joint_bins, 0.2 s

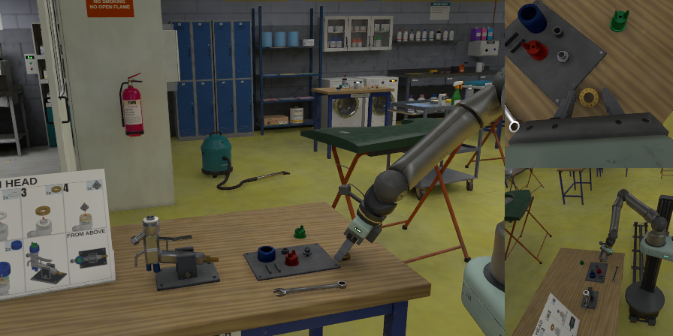R joints 112 65 59 134 52 -34 70, 320 -350 866, 44 -22 -87, -44 -90 0, 51. Torso joints 591. Base. Camera 490 720 1383, 5 -96 -26, -100 -5 -2

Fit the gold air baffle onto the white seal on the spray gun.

128 128 128 128 128 128 128 0 128 128 128 128
